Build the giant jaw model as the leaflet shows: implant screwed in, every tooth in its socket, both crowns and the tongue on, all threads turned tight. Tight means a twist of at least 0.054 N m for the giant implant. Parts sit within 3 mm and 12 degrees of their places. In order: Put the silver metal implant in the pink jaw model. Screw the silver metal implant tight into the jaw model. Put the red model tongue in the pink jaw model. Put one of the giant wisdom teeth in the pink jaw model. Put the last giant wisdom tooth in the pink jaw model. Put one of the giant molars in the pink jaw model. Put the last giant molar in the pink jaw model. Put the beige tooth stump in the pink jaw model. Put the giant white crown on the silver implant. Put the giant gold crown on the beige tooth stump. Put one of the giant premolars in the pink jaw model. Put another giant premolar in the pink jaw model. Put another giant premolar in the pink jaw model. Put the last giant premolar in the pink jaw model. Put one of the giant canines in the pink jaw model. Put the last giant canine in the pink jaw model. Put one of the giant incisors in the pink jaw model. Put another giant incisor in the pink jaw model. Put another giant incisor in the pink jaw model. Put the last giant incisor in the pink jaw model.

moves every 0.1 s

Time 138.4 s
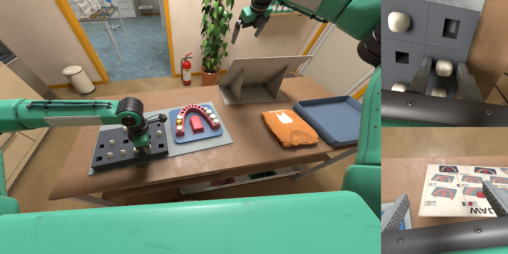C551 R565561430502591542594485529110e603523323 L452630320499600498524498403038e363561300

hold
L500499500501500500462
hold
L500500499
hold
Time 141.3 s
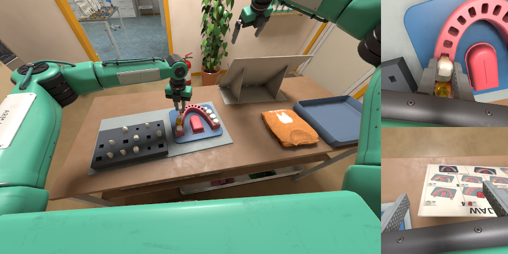C551 R565560430502591542594485529110e603523322 L485619367500600500598500480022e402555326

L499513499
L500514499e502507501
L500513499e503504501
L499510500e502506501
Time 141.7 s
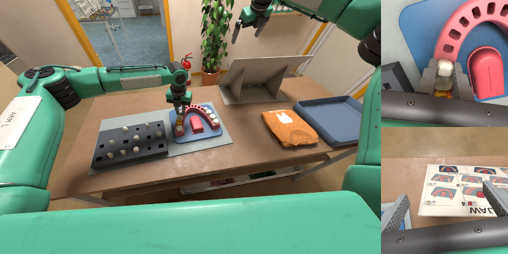C551 R565560430502591542594485529110e603523322 L485625367500600500598500480022e403557326

L499505500e502506501
L499501500e500502500
hold
hold
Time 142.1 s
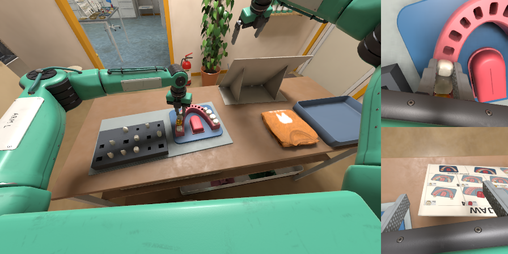C551 R565561430502591542594485529110e603523323 L485627367500600500598500480022e403558326

L499500500500500500516
hold
hold
hold
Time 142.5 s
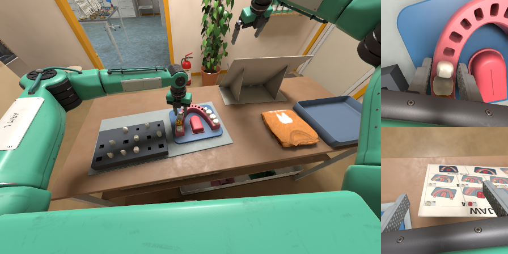C551 R565561430502591542594485529110e603523322 L485627367500600500598500480038e403559326

L499496498
L498484498
L495473495500502500500
L483474486500512500500
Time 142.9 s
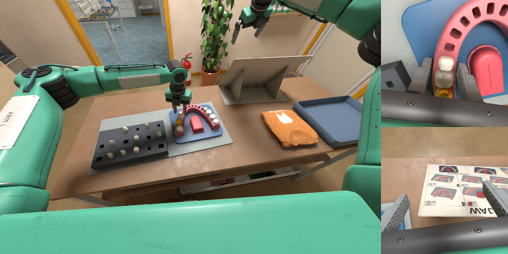C551 R565561430502591542594485529110e603523322 L484621367500600500598500479038e401556325

L469484476500522501500
L459494471500528500500e460497481
L457501470500529500500e457499477
L457505469500528500500
